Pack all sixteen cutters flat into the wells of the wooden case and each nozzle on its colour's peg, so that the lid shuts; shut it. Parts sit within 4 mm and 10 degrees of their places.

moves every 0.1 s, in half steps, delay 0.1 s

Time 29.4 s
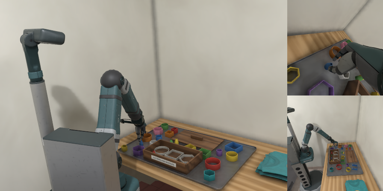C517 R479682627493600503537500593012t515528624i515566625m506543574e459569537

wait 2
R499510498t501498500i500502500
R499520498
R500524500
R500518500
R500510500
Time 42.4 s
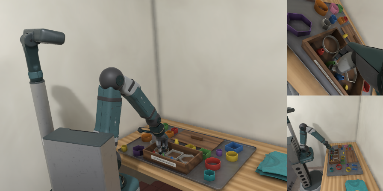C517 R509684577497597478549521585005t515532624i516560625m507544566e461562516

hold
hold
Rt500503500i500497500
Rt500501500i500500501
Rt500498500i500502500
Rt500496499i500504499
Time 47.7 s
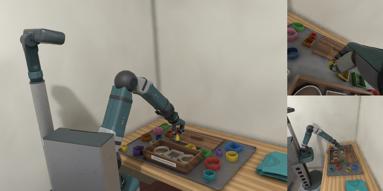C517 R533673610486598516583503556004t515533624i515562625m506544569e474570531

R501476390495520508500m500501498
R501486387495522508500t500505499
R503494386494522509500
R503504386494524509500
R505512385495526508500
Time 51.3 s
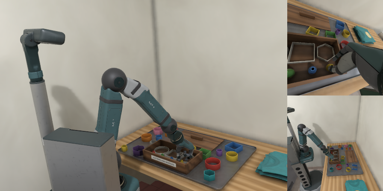C517 R534680557480597516597517519012t515528625i515566625m506544569e464562509

R583462544495484492500m500500502
R593472549495482489500m500500502
R596482550494482487500m500500502
R599492551494482487500m500500502
R599502551494482487500m500500502
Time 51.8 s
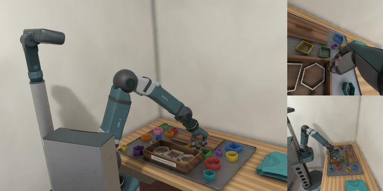C517 R557672569487599508594510533012t515528625i515566625m507544572e474565515

R597510552495482484500
R592520548495482484500m500500502
R586532545496484486500
R568538535495488489500
R539538520497492492500
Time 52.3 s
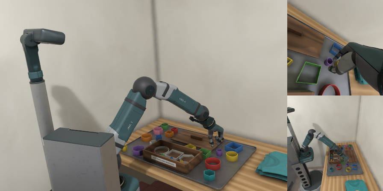C517 R582677581497600501588502547012t515528625i515566625m507544574e493577526

R517530508
R507516503
R503508501
hold
hold
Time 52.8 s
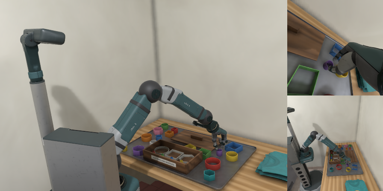C517 R586683583500600500587501549012t515528625i515566625m507544574e498582529

hold
R500502500t500492500i500508500
R499506503
R499514503
R500520500
R500522500
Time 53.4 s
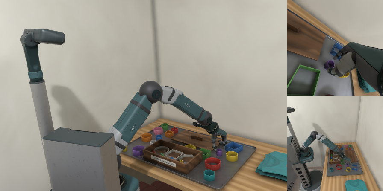C517 R586685583500600500587500549023t515521625i515574625m507544574e499583529

R500518500
R500510500
hold
R500500500
hold
Rt500506500i500496500
hold
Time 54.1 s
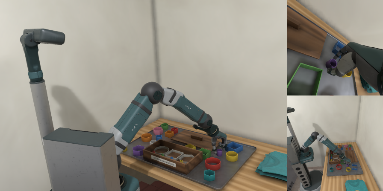C517 R586688583500600500587500549024t515520624i515574625m507544574e500584530

Rt500506500i500496500
Rt500505500i500496500
Rt500505500i500496500
Rt500503499i500497499m500500499
R497496499t501504499i501495499m500500497
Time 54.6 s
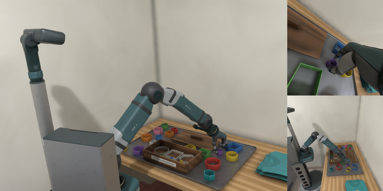C517 R586688583500600500587500549016t515526625i515570626m507544574e500584530

R493478500
R483456504500498500500t501506499i501494499m500500497
R458444508499494498500m500500497
R433440514499490498500
R414448517500488500500i500494499m500500497
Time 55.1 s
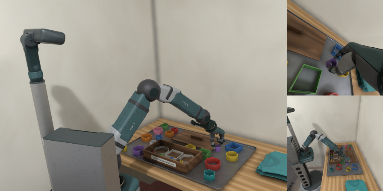C517 R582680584500600500586500551015t515527625i516570625m507544570e495579528

R403460519500488500500
R395472522501486502500
R393478521499484503500
R391486522498482501500
R390492525500482500500
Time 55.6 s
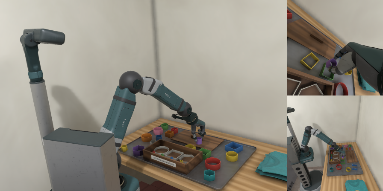C517 R557670588501600500579499561015t515527625i515569625m507544568e478568523

R390498525501482502500t500506498m500500499
R387504525499480503500
R387512525498478501500
R390518525498478501500
R399526524499480503500
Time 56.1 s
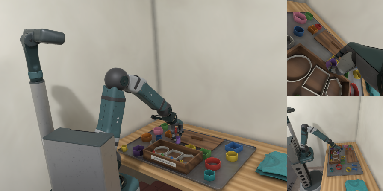C517 R528670594501600500567499574015t515527624i515569625m507544567e465563518

R411532521501482502500
R436536515501486502500
R462534510500492500500
R483522506
R491510504
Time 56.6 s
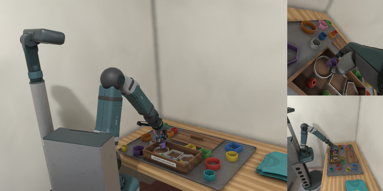C517 R510678598501600500556500583015t515527624i515569625m507544567e462563520

R496504500500500500500
R498502501
hold
hold
hold
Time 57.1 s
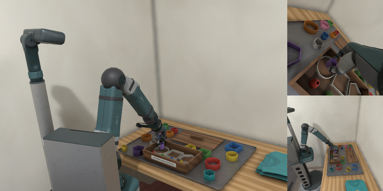C517 R509679598500600500555500584015t515527624i515569625m507544567e462564521

R499504498
R498512497499498498500t499506499
R499522498
R500526500
R500522500
R499512498
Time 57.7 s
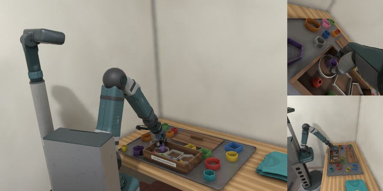C517 R508683598501600500554500584015t514527624i515569625m507544567e464564523

R500504500
R500502500
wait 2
Rt500503500i500497500
Rt501500500i500499500
Rt500498500i500502500
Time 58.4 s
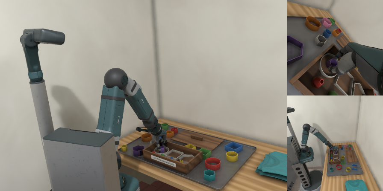C517 R508685598501600500554500584015t514527624i515570625m507544567e464565524

Rt500496500i500504500
Rt500496500i500505500
Rt500495500i500503500m500500501
Ri500501500m500500504
Rt501498500m500500505
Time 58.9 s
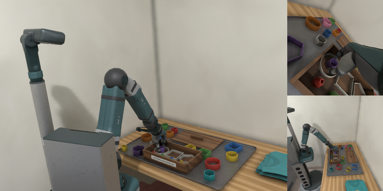C517 R508685598501600500554500584023t514521624i515574625m507544567e464565524

R498488501t501499500m500500505
R494468502500498500500m500500504
R474454507500492500500
R443452518499484498500
R417464527499476498500
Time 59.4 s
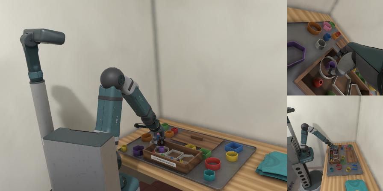C517 R505678599501600500551500586024t515520624i515574625m507544574e461563520

R402478532499472498500
R397492535499468498500
R392502536499468498500
R390508535499468498500
R390514535499468498500
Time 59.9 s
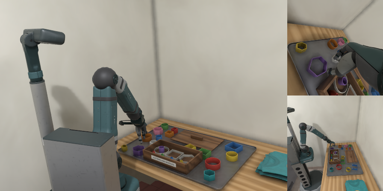C517 R480675607504600499526500597024t515520624i515574625m507544574e455562517

R394520535499470498500
R399526531500472500500
R418528524500478500500
R444528517500486500500
R468522509500492500500
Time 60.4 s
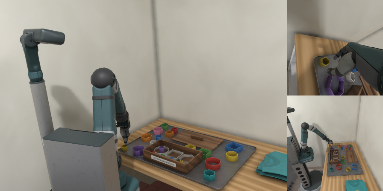C517 R457680615506600499502500600024t515520624i515574625m507544574e451564524

R482512505
R489506502
hold
hold
hold
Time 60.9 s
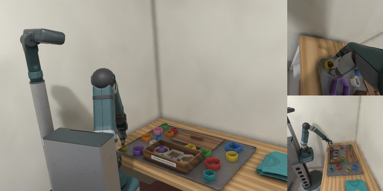C517 R454683616505600500500500600024t515520624i515574625m507544574e451565528

R499512498
R499522498
R499524498500500500500
R499520498
R500512500
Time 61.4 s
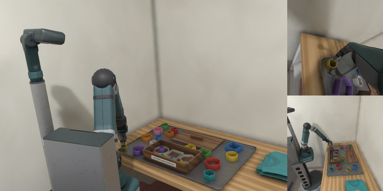C517 R454687616505600500500500600024t515520624i515574625m507544574e451566531

R500504500
hold
hold
Rt500505500i500494500
hold
Ri500494500
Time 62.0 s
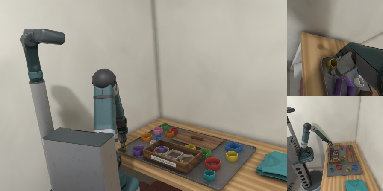C517 R454688616505600500500500600021t515522624i515572626m507544574e451566532

Rt500504500i500494500
Rt500501500i500498500
Rt500505499i501494499m499500499
R500500500501502502500m500500497
R503502501501512509500t500507499i501493499
R504502500500522514500m500500497
